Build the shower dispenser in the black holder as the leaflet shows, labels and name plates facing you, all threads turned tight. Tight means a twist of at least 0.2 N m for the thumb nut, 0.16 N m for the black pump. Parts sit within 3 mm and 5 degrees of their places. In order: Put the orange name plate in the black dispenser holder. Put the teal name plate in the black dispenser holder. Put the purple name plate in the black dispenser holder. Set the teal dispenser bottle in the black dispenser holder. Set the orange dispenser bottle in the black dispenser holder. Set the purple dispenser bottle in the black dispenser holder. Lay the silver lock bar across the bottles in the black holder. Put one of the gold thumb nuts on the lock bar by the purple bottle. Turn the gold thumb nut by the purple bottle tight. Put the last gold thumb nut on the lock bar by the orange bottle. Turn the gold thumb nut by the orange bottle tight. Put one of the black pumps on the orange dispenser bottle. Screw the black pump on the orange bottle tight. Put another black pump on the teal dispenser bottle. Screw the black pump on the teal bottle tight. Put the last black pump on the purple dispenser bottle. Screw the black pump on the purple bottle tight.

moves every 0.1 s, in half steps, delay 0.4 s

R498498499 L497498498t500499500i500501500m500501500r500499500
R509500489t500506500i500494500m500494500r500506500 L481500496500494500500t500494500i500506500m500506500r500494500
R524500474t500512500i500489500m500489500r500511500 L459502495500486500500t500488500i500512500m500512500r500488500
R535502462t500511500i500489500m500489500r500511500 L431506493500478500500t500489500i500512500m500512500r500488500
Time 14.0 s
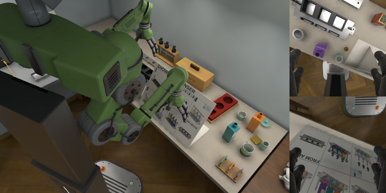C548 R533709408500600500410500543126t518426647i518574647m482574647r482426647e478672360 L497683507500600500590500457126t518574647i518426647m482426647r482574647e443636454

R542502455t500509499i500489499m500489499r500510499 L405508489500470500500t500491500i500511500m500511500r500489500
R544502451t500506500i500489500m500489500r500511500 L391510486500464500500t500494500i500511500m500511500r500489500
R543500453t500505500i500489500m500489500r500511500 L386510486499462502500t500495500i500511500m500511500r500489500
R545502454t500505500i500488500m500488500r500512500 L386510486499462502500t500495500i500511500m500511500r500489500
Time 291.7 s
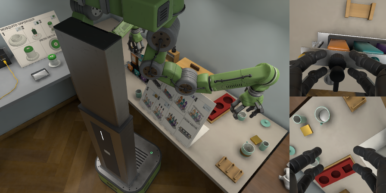C548 R615697398500600500401500489056t518464646i518536647m482536647r482464646e544660414 L482717552500600500571500429039t519527647i518472647m482473647r482527647e440658487

L529446515498472499500e525492531
L558462528500448500500e541486550
L582480537500434500500
L593490543500432500500
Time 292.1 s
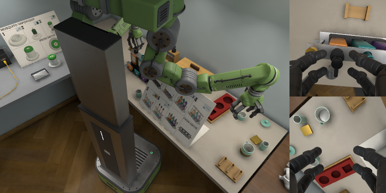C548 R615697398500600500401500489056t518464646i518536647m482536647r482464646e544660414 L482708552500600500571500430039t519527647i518472647m482473647r482527647e441656487

L596494545500432500500
L599496544501434498500
L597498543503434499500
L595500542503434499500
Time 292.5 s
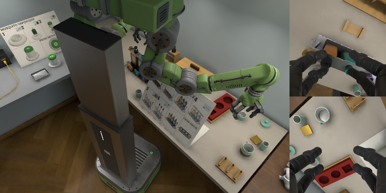C548 R615697397500600500401500489056t518464646i518536647m482536647r482464646e544660414 L496701558500600500592500461039t519527647i518472647m482473647r482527647e448654497

L596502545503432497500
L593508544503430497500
L578522536503434497500
L560536527503444497500
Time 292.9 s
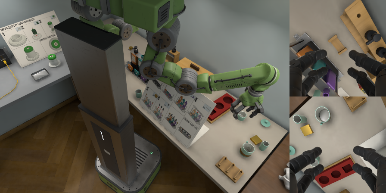C548 R615697398500600500401500489056t518464646i518536647m482536647r482464646e544660414 L517701568498600499599502510039t519527647i518473647m482473647r482527647e464652511

L530542516501464496500
L507536505
L496522500
hold
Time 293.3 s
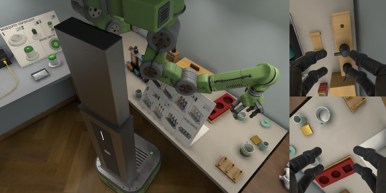C548 R615697398500600500401500489056t518464646i518536647m482536647r482464646e544660414 L536704576498600499583502555039t519527647i518473647m482473647r482527647e480646522

hold
hold
hold
L496500499
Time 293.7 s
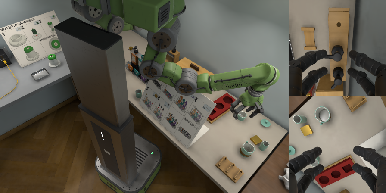C548 R615697397500600500401500489056t518464646i518536647m482536647r482464646e544660414 L539710578499600499577501564039t519527647i518473647m482473647r482527647e483646524

L496510499
L494526498503500499500
L495542496
L497550497
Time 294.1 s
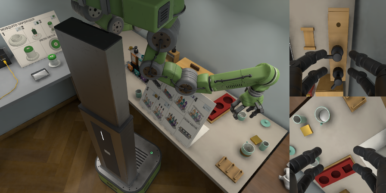C548 R615697397500600500401500489056t518464646i518536647m482536647r482464646e544660414 L539710578500600500577500564039t519527647i518473647m482473647r482527647e483646524

L498548499
L497540501
L496524500
L496510499
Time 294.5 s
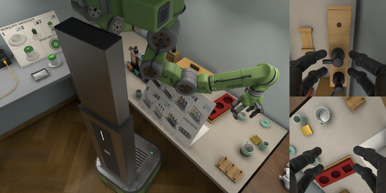C548 R615697397500600500401500489056t518464646i518536647m482536647r482464646e544660414 L539717577500600500577500564039t519527647i518473647m482473647r482527647e483648524

hold
hold
hold
hold
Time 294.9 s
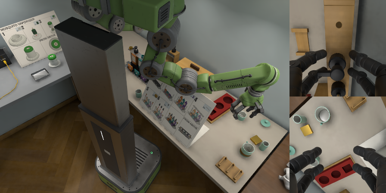C548 R615697398500600500401500489056t518464646i518536647m482536647r482464646e544660414 L539725578500600500577500564039t519527647i518473647m482473647r482527647e483649525

Lt500497500i500503500m500503500r500497500
Lt500495500i500505500m500505500r500495500
Lt500495500i500505500m500505500r500495500
Lt500495500i500505500m500505500r500495500
Lt500495500i500505500m500505500r500495500
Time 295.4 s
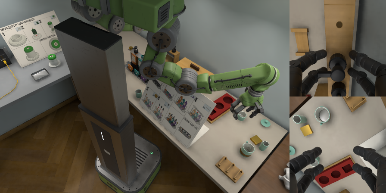C548 R615697397500600500401500489056t518464646i518536647m482536647r482464646e544660414 L539725578500600501577500564039t519527647i518473647m482473647r482527647e483649524

Lt500495500i500505500m500505500r500495500
Lt500495500i500505500m500505500r500495500
Lt500495500i500505500m500505500r500495500
Lt500495500i500505500m500505500r500495500
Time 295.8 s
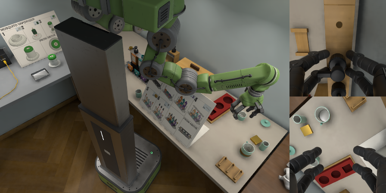C548 R615697397500600500401500489056t518464646i518536647m482536647r482464646e544660414 L539725578500600501577500564027t519521647i518478647m482479647r482522647e483649524

Lt500495500i500505500m500505500r500495500
Lt500495500i500505500m500505500r500495500
Lt500499500i500505500m500503500r500494500
L496498499t500497498i500505498m500505498r500495498
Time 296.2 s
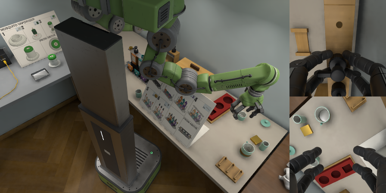C548 R615697397500600500401500489056t518464646i518536647m482536647r482464646e544660414 L539725578500600501577500564015t519514647i518484647m482484647r482516647e483649524

Lt500493496i500510495m500510495r500490495
Lt500490495i500513493m500515493r500487493
Lm500513494r500487494
hold
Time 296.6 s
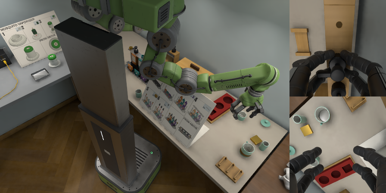C548 R615697397500600500401500489056t518464646i518536647m482536647r482464646e544660414 L539725578500600501577499564009t519512647i518487647m482486648r482513648e483649524

Li500511496
Lt499493497
L496494499
L496476499
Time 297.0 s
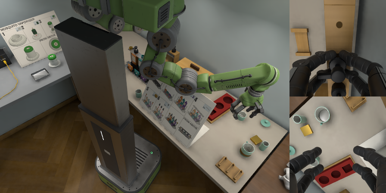C548 R615697398500600500401500489056t518464646i518536647m482536647r482464646e544660414 L539725578500600501577500564004t519509645i518490645m482489646r482512646e483649524

L496456499
L498440499
L496434499
L496430499
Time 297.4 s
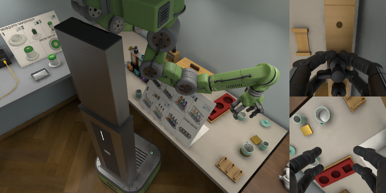C548 R615697397500600500401500489056t518464646i518536647m482536647r482464646e544660414 L539724578500600501577500564004t519509645i518489646m482489646r482512646e483649524

L496432499
L491434495
L483434487
L457446467497498501500
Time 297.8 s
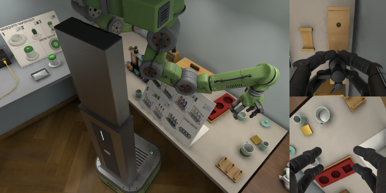C548 R615697397500600500401500489056t518464646i518536647m482536647r482464646e544660414 L539711578501600501577499564004t519509645i518490646m482489646r482512646e482648523

L433460445
L419472431499498502500
L416476428499498502500
L417482426
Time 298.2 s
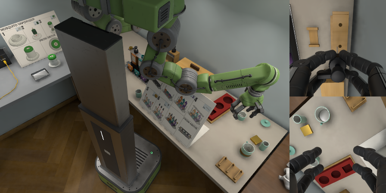C548 R615697398500600500401500489056t518464646i518536647m482536647r482464646e544660414 L536697576501600501577499564004t519509645i518490646m482489646r482512646e481646522

L418486428
L416486428497498503500
L417486430
Re500502500 L420488434e432480436
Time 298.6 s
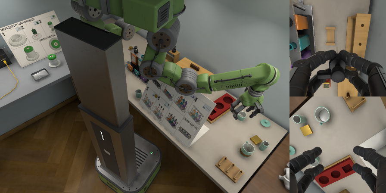C548 R615697397500600500401500489056t518464646i518536647m482536647r482464646e544660414 L520691561502600502576498565004t519509645i518490646m482489646r482512646e468652510

L429490439e442486444
L450502456497498503500
L471514476
L486514492
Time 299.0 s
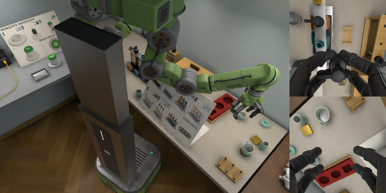C548 R615697397500600500401500489056t518464646i518536647m482536647r482464646e544660414 L503688546502600502575498566004t519509645i518490646m482489646r482512646e453653496

hold
hold
hold
L496508499500506500500
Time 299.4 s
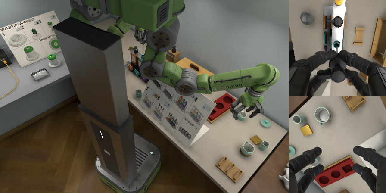C548 R615697397500600500401500489056t518464646i518536647m482536647r482464646e544660414 L494688538501600501574499567004t519509645i518490646m482489646r482512646e443653487

L496520500500510500500
L496534500500508500500
L496546500
L496554500e494530493
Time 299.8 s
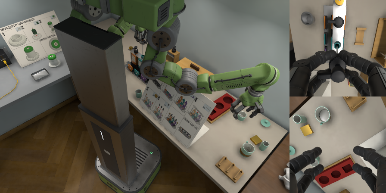C548 R615697398500600500401500489056t518464646i518536647m482536647r482464646e544660414 L494689538500600500575500566004t519509645i518490646m482489646r482512646e443653486

L496556500e492526493
L497558497
L497554497
L496544499
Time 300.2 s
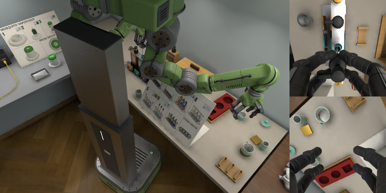C548 R615697397500600500401500489056t518464646i518536647m482536647r482464646e544660414 L494698538500600500578500563004t519509645i518490646m482489646r482512646e443658486

L496534499
L496518499
hold
hold
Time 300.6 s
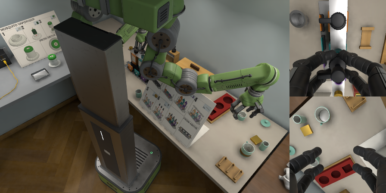C548 R615697397500600500401500489056t518464646i518536647m482536647r482464646e544660414 L494710538499600500578501563004t519509645i518490646m482489646r482512646e442664485

hold
L498502499
L497504501
L497504501
L497504501
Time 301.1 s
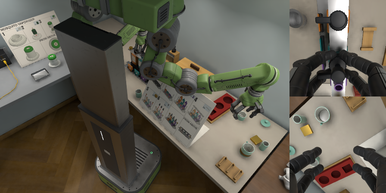C548 R615697398500600500401500489056t518464646i518536647m482536647r482464646e544660414 L494713538500600500578500563004t519509645i518490646m482489646r482512646e441666484

L498506499
L496506499
L496504499
hold
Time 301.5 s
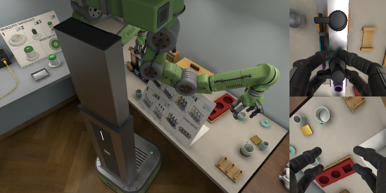C548 R615697397500600500401500489056t518464646i518536647m482536647r482464646e544660414 L494714538500600500578500563004t519509645i518490646m482489646r482512646e441667484

hold
hold
L498502499
L498506499
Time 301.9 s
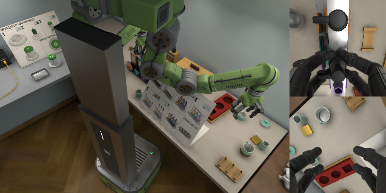C548 R615697397500600500401500489056t518464646i518536647m482536647r482464646e544660414 L494715538500600500578500563004t519509645i518490646m482489646r482512646e441667484

hold
hold
L496502499500516500500
L496502499500538500500
L496502500500566500500
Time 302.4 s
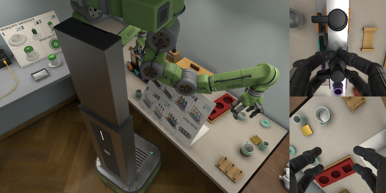C548 R615697397500600500401500489056t518464646i518536647m482536647r482464646e544660414 L494716538500600500578500563004t519509645i518490646m482489646r482511646e441668484

L497502501498588499500
L497502501500596500500
L496502499501600498500
L496502499501600498500
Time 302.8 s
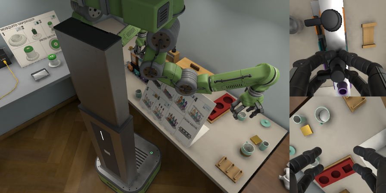C548 R615697397500600500401500489056t518464646i518536647m482536647r482464646e544660414 L494716538500600500588500547004t519509645i518490646m482490645r482511646e441667484

L496502500500600500500
L497500501500600500500
L498500499500600500500
L498500499500600500500
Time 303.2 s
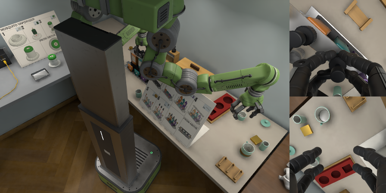C548 R615697397500600500401500489056t518464646i518536647m482536647r482464646e544660414 L494716538500600500597500477003t519509645i518490646m482490645r482511646e440664484

L497500501500594500500
L496500500500560500500
hold
hold
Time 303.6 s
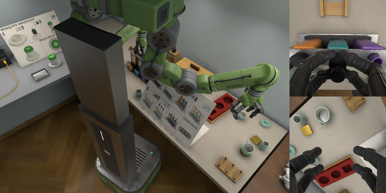C548 R615697397500600500401500489056t518464646i518536647m482536647r482464646e544660414 L494716538500600500557500418003t519509645i518490646m482490645r482511646e440661483

L498500499500500500500
Lt499495498i500508496m500508497r500491496
Lt500498499i500503499m500503499r500497499
Lt500501500i500499500m500499500r500501500
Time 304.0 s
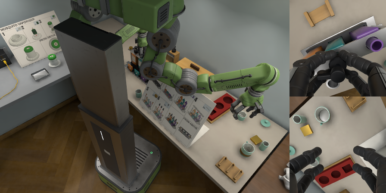C548 R615697397500600500401500489056t518464646i518536647m482536647r482464646e544660414 L494716538500600500524500403003t519509645i518490646m482490645r482511646e440659483

Lt500501500i500499500m500499500r500501500
Lt500502500i500498500m500498500r500502500
Lt500503500i500498500m500498500r500502500
Lt499507500i500494500m500493500r500506500
Lt499515500i500486500m500485500r500514500
Lt499514501i500482500m500481500r500517500
Li500488501m500489501r500510501
Lt500503501i500496501m500497501r500503501
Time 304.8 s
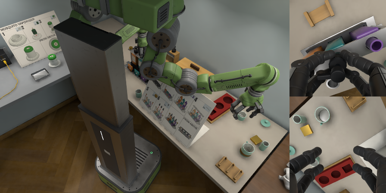C548 R615697397500600500401500489056t518464646i518536647m482536647r482464646e544660414 L494716538500600500524500403009t520512645i518487646m482488646r482513646e440659483

hold
Li500502500r500499500
L497500501501502498500
hold
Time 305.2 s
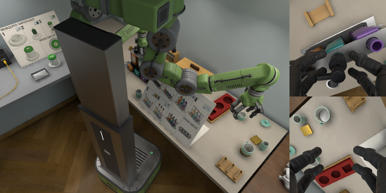C548 R615697397500600500401500489056t518464646i518536647m482536647r482464646e544660414 L494716538500600500524500403040t519527646i518471647m482472646r482528647e440659483

L496498499500482500500
L496498499500454500500
L496500499498424499500
L498500499498402499500
L498498499500392500500
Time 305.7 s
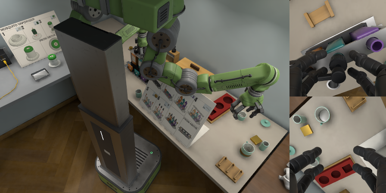C548 R615697397500600500401500489056t518464646i518536647m482536647r482464646e544660414 L494716538500600500525500403038t519527647i518473647m482473647r482527647e440659483

L498498499500390500500
L498500499500390500500
L496500500500388500500
L498498499500390500500
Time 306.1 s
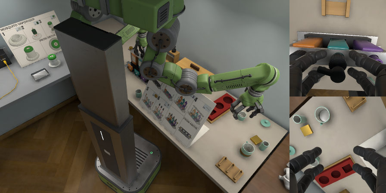C548 R615697397500600500401500489056t518464646i518536647m482536647r482464646e544660414 L494716538500600500575499434038t519527647i518473647m482473647r482527647e440662483

L498498499500390500500
L498500499500390500500
L496500500500388500500
L496498499498390499500
